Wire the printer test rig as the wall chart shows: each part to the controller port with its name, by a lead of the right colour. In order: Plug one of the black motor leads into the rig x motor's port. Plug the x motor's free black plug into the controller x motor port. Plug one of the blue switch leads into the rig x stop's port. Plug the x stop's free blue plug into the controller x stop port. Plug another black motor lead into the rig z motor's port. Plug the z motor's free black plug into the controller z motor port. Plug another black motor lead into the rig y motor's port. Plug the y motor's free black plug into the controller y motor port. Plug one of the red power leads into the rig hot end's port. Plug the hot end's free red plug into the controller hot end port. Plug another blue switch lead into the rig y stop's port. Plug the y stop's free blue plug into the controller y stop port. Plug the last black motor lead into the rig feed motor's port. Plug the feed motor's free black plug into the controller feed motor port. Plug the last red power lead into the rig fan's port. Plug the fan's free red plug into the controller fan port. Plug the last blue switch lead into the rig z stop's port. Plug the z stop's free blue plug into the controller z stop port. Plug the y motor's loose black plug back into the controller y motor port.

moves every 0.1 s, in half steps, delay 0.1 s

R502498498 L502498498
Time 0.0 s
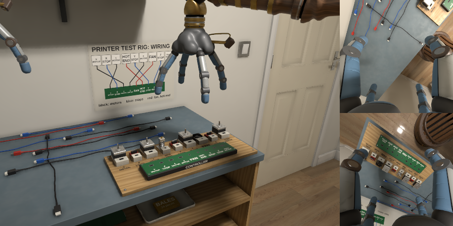C521 R519546437500600500403500475195t500390679i609500679m500609679r391500679e603483375 L385524394500600500597500525195t500610679i610500679m500390679r390500679e358460293

Li503500499r497500499
Li513500495r487500495
Li523500489r477500489
Li529500483r471500483
Li523500484r477500484
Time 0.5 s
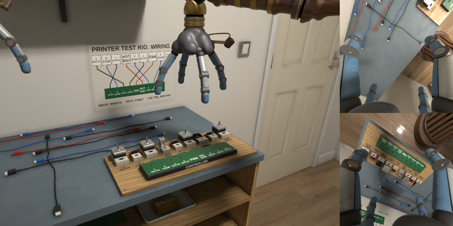C521 R519546437500600500403500475195t500390679i609500679m500609679r391500679e603483375 L385524394500600500597500525195t500610679i632500669m500390679r368500669e358459293

Lr487500490
Li507500494r493500494
Lr497500497
hold
Ri503500499r497500499
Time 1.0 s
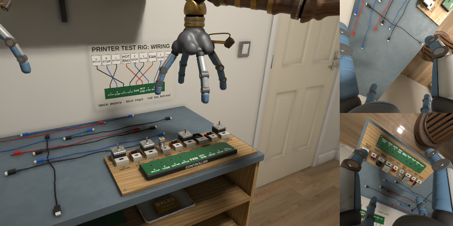C521 R519546437500600500403500475195t500390679i609500679m500609679r391500679e603483375 L385524394500600500597500525195t500610679i647500657m500390679r355500658e358459293

Ri513500494r487500494
Ri523500489r477500489
Ri526500486r474500486
Ri522500486r478500486
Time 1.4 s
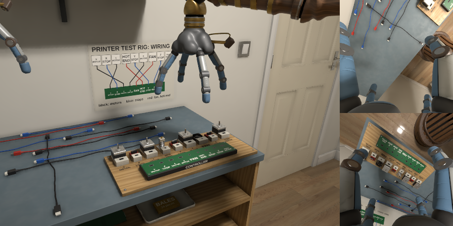C521 R519546437500600500403500475195t500390679i626500672m500609679r374500672e603483375 L385524394500600500597500525195t500610679i646500657m500390679r354500657e358459293

Ri515500488r485500488
hold
hold
R502498494t500501500 L504496498500502500500t500499500
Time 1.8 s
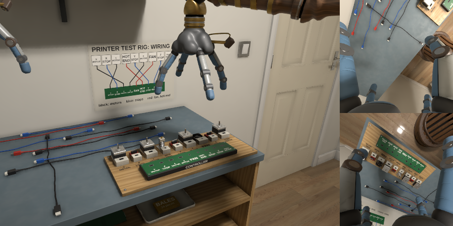C521 R519546437500600500403500475195t500390679i644500659m500609679r356500659e603483375 L385524394500600500597500525195t500610679i646500657m500390679r354500657e358459293

R494490476500500502500t500506500m500494500 L506494496500516500500t500494500m500506500
R483482454500500506500t500511500m500489500 L508490492500534500500t500488500m500512500
R467470423498500508500t500511500m500489500 L512486488500558500500t500489500m500512500e488474504
R456458397496500510500t500509500m500489500 L518482484502576500500t500491500m500511500e486464508
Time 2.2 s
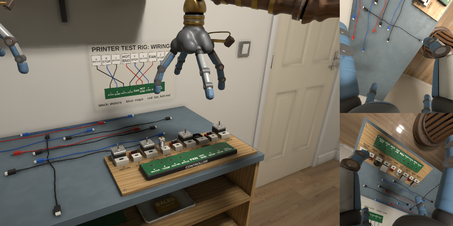C521 R516543430497600500403497475182t500399679i646500657m500601679r354500657e604486371 L386523393500600500600500506181t500600679i646500657m500399679r354500657e356456293

R452454387496500510500t500506500m500489500e506508488 L518480484502584500500t500494500m500511500e486462506
R450454387496500512500t500505500m500489500e518480510 L516480484500586500500t500495500m500511500e488464506
R452456387496500512500t500505500m500496500e514480514 L516480486500586500500t500495500m500511500e488464508
R452456387494498512500t500507500m500496500e504484516 L518480488500586500500t500493500m500511500e488464508
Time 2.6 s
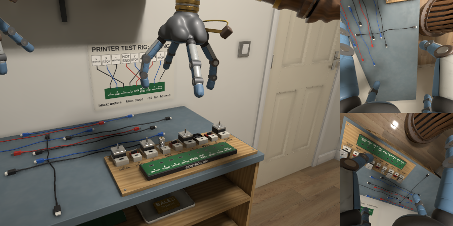C521 R506535409490599499404490476162t500407679i646500657m500589679r354500657e607487369 L389519390500600500587500451162t500593679i646500657m500411679r354500657e353450292

R452456385494498512500t500501500m500499500e494488516 L518480486500586500500t500492500m500511500e490466508
R452454385494498512500t500506501i498500503m500483500r502500503e482502506 L518480486500586500500t500492500m500511500e492466508
R450454385494498512500t500499500i501500500m500499500r499500500e478492516 L518480484498586500500t500492500m500512500e492466508
R454458389494500510500t500503499m500501499e474488522 L518480484498586500500t500492500m500512500e494468508
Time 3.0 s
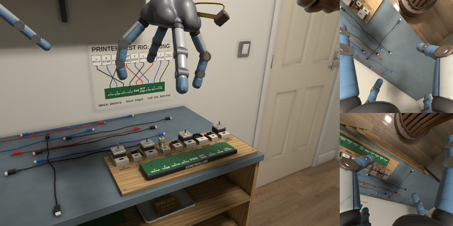C521 R493523380480598496405480476146t500413680i645500658m500580679r355500658e605485372 L393515388500600501529501404137t500582679i646500657m500426679r354500657e350440292

R464468413496500510500i501500499r499500499e472500511 L518480486500586500500t500492500m500512500e494468508
R477478442496498508500e478508502 L518480486500586500500t500492500m500512500e494468506
R491488470t500501500m500501500 L518478486500586500500t500492500m500512500e496472506
L520480486498586500500t500489500m500512500e496474506
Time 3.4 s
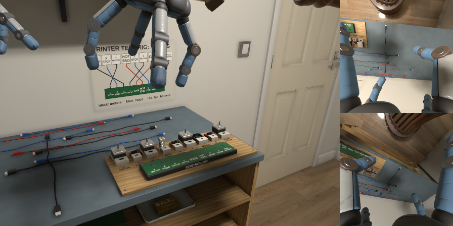C521 R486517364475597494406474476150t500415679i646500657m500584678r354500657e601485373 L396511385500600501462500407113t500572679i646500657m500440679r354500657e348433292

L520482486498586500500t500488500m500506500e496470508
L518480486498584500500t500488500m500505500e496472506
R502498498 L518478486500584498500t500487500e498472506
L518480484500586498500t500496499i499500501m500508498r501500501e498470506
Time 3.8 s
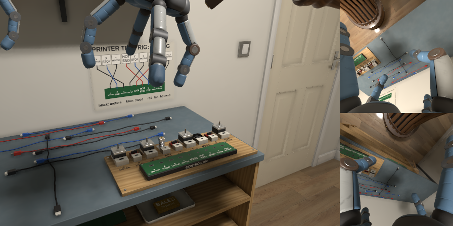C521 R485517364475597493407474476150t500415679i646500657m500585679r354500657e601485373 L400507382500600500417500444092t500560679i646500657m500448679r354500657e347428293

L516480484500586500500t500485495i496500503m500524492r505500504
L516480486500582500500t500497500i499500500m500499500r499500500
L514484488500564500500t500489498i499500501m500509497r502500502
L512490492500542500500t500503502i503500498m500487504r497500498
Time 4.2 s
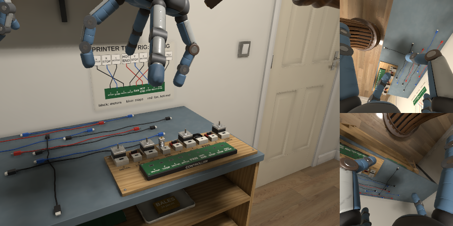C521 R485517363475597493407474476150t500415679i646500657m500585679r354500657e601485373 L403503380500600500400500507063t500546677i643500660m500464675r357500659e347422292

L508494496500520500500t500503501r499500499
hold
L502498498500500500500
hold
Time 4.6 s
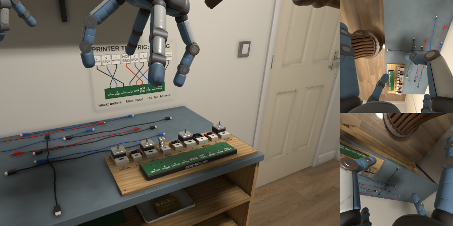C521 R485517364475597493407474476150t500415679i646500657m500585679r354500657e601485373 L404502379500600500404500527078t500549679i645500659m500451679r355500658e346420292

hold
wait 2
R504498498 L504496496
R506498496 L506496496
hold
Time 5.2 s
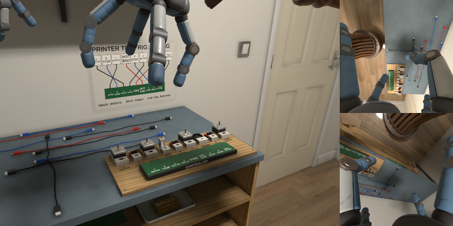C521 R485517363475597493407474476150t500415679i646500657m500585679r354500657e601485373 L404502379500600500404500527079t500549679i645500659m500451679r354500657e346420292

hold
hold
R502502498 L504500498
R502508498e498510500 L504508498e502504508
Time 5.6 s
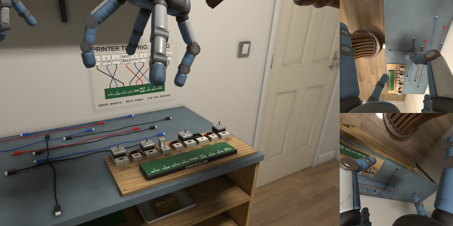C521 R486517363475597493407474476150t500415679i646500657m500585679r354500657e601485373 L405502378500600500404500527079t500549679i645500659m500451679r354500657e346421292

R504520498e498522502 L502518498e502516508
R504530498e498532502 L502528498e502532506
R504540500e500538500 L504538498e502542506
R502548500e502542498 L504548498e502548506
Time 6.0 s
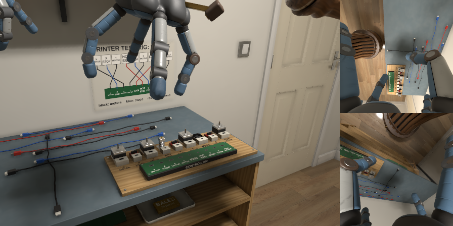C521 R486524363475597493407474476150t500415679i646500657m500585679r354500657e601492373 L405509378500600500404500527079t500549679i645500659m500451679r354500657e346426293

R502548498e500542498 L502548498e502548506
R504540498e500540500 L502540498e502544506
R504540498e500540500 L502540498e502544506
R504538498e498540502 L504538496e502542506
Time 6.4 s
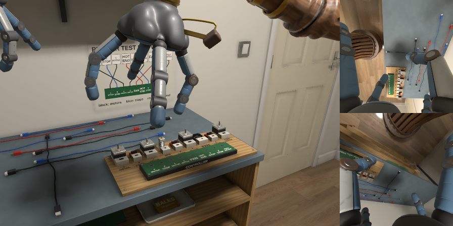C521 R486534363475597493407474476150t500415679i646500657m500585679r354500657e601502372 L404519379500600500404500527079t500549679i645500659m500451679r354500657e347436293

R504540498e498540502 L504540498e502544506
R502538498e498540502 L502538498e502542506
R502538498e498540502 L502538498e502542506
R502540498e498540502 L502538498e502542506
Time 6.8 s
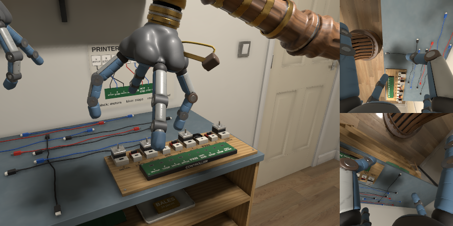C521 R486543363475597493407474476150t500415679i646500657m500585679r354500657e601511372 L404528378500600500404500527079t500549679i645500659m500451679r354500657e347445293

R504540498e498540502 L504538498e502542506
R504540498e500540502 L504538498e502544506
R502540498e498542500 L504540498e502544506
R502540498e498540500 L502538498e502542506
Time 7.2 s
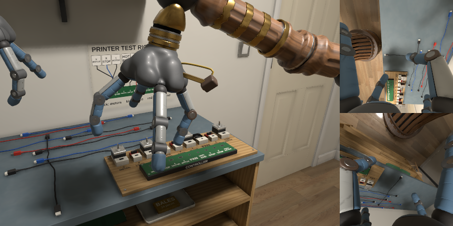C521 R486553363475597493407474476150t500415679i646500657m500585679r354500657e601520372 L405538378500600500404500527079t500549679i645500659m500451679r354500657e347455293

R502538498e498538502 L502536498e502540506
R504538498e500538502 L502538498e502542506
R504534498e498538504 L502534498e502540506
R502524498e496534506 L504524498e502532506
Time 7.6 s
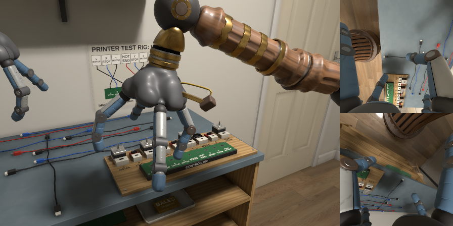C521 R486560363475597493407474476150t500415679i646500657m500585679r354500657e601527372 L404545378500600500404500527079t500549679i645500659m500451679r354500657e347461293

R502512498e496520506 L504512498e502520506
hold
hold
hold
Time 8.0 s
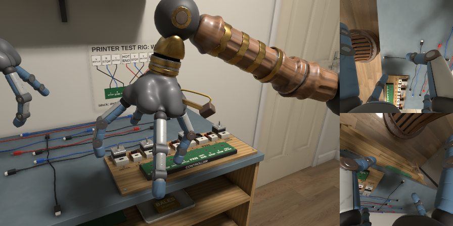C521 R486563363475597493407474476150t500415679i646500657m500585679r354500657e601531373 L405548378500600500404500527079t500549679i645500659m500451679r354500657e346466293

hold
hold
B501498501
L502498498 B505493503
B512485507
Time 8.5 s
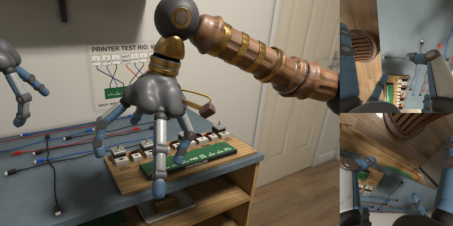C521 R486563363475597493407474476150t500415679i646500657m500585679r354500657e601532375 L405548378500600500404501526079t500549679i645500659m500451679r354500657e347466293

B519476511
B524469514
B529462516
B534457519
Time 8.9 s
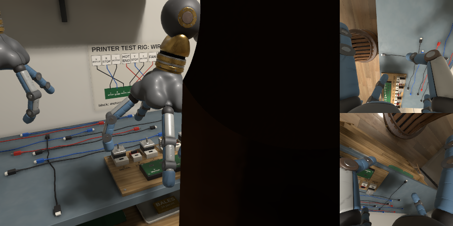C521 R491563374475597492408474472150t500415679i646500657m500585679r354500657e607531391 L409548386500600500403501523079t500549679i645500659m500451679r354500657e356466300

B537453522
B539451523
B540449523
B540449523
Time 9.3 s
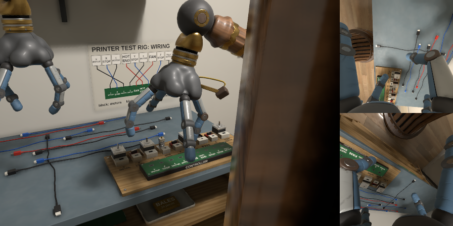C521 R500563394476597491410474466150t500415679i646500657m500585679r354500657e614532420 L417548400500600500401500516079t500549679i645500659m500451679r354500657e370466310

B539450523
B537453522
B534457520
B530462517
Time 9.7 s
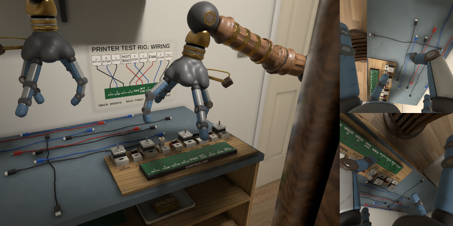C521 R507563414476597489412474460150t500415679i646500657m500585679r354500657e619532447 L424548415500600500400500509079t500549679i645500659m500451679r354500657e383466321

B524469514
B518476511
B512484507
B506492504
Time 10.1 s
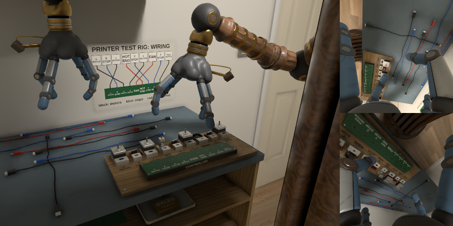C521 R511563426477596488414474457150t500415679i646500657m500585679r354500657e620532460 L428548424500600499400500506079t500549679i645500659m500451679r354500657e389466327

hold
hold
hold
hold
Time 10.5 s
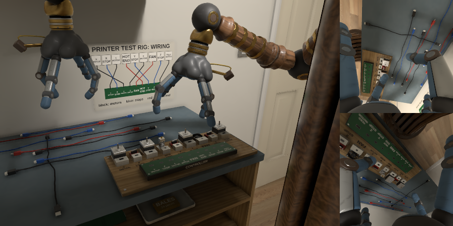C521 R511563427477597488414474456150t500415679i646500657m500585679r354500657e621532462 L428548424500600500400500505079t500549679i645500659m500451679r354500657e390466328

hold
R504500502
hold
hold
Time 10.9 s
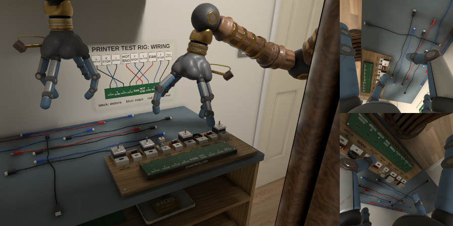C521 R511563428477597488414474456150t500415679i646500657m500585679r354500657e621532462 L428548425500600500400500505079t500549679i645500659m500451679r354500657e390466328

R516492520496502514500t500501500m500498500e556480507 L518508512500484500500m500501500
R531486543492506526500t500507500m500493500e610476496 L535518531500470500500t500494500m500507500
R541484555489508532500t500512500m500488500e632476480 L547522539500464502500t500489500m500512500
R541484555489508534500m500487500e633470472 L547522539500462502500t500489500m500512500
